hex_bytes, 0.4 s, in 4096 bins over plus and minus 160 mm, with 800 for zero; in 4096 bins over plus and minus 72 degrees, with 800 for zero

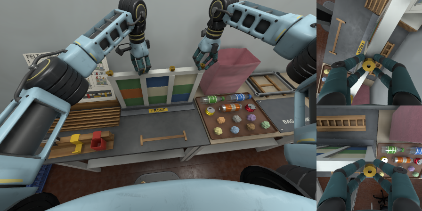R 217 339 483, 0 100 0, 99 0 14, 17, tips 18 -16 131, 19 17 131, -19 17 131, -19 -16 131. L -80 339 450, 0 100 0, -53 0 85, 18, tips 18 17 131, 19 -17 131, -19 -16 131, -19 17 131. Base. Head -6 55. Camera 660, 0 82 58, 100 0 0

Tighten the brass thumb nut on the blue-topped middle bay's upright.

8027FE7FD7FB80925CD998008008008008008008008008008008008008008037FC7FA802251D6C800800800800800800800800800800800800800800800800800
